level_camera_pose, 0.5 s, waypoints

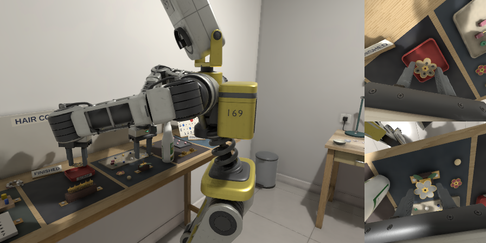R -166 346 853, -7 100 6, -67 0 -75, 49. L -418 363 803, 0 100 0, 100 0 -1, 45. Base. Camera 417, 0 24 97, 100 0 0
R458587463493600506433500425049 L396591451500600500600500499045 B500500500

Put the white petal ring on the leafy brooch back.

R459590462493600506433500426047 L396591451500600500600500499042
